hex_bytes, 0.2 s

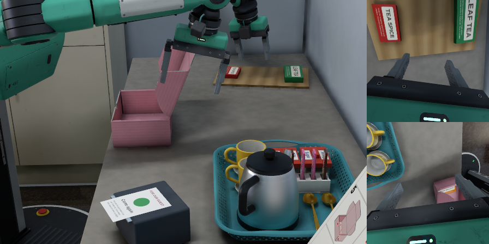R 2 447 1223, -24 97 0, -97 -24 1, 110. L 202 561 1756, 19 98 9, 90 -14 -41, 74. Base. Camera 1460, -1 41 91, 100 3 0

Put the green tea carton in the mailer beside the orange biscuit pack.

80080080080080080000094D9BE8A88DA87A6CD478800800800
